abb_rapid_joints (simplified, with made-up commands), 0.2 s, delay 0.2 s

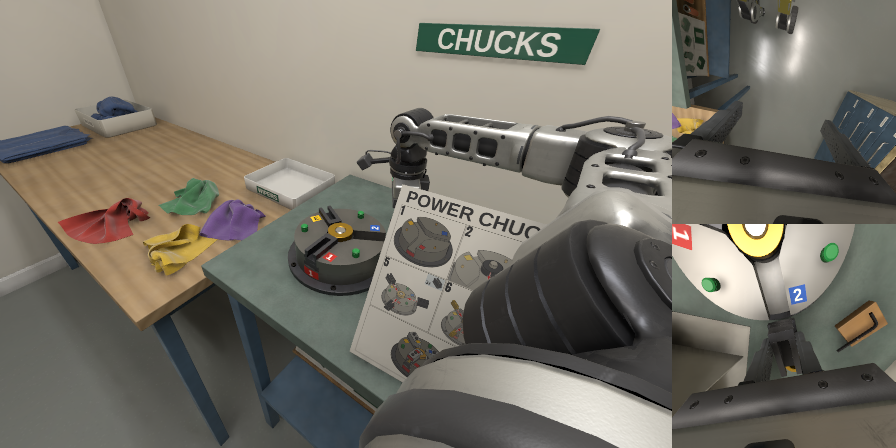R joints 115 97 -120 87 -93 85 -39, 314 -586 969, -1 0 -100, 50 -87 0, 32. L joints 154 38 -118 95 138 -102 50, 357 188 1307, 0 0 -100, 0 100 0, 110. Torso joints 469. Base. Head -53 36. Camera 94 -70 1358, 49 -65 -58, -79 -61 0
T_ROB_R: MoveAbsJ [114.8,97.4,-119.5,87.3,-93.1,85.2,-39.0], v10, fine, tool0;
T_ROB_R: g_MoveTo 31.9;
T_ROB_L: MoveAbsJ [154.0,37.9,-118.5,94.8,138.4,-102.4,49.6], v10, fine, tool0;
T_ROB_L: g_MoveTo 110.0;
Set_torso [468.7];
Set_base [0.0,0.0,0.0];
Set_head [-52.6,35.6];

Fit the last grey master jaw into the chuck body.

T_ROB_R: MoveAbsJ [113.5,96.7,-120.5,87.1,-93.0,83.4,-38.6], v30, fine, tool0;
T_ROB_R: g_MoveTo 21.8;
T_ROB_L: MoveAbsJ [154.0,38.1,-118.5,94.9,138.3,-102.4,49.6], v10, fine, tool0;
Set_base [-0.2,0.0,0.0];
Set_head [-52.6,35.5];
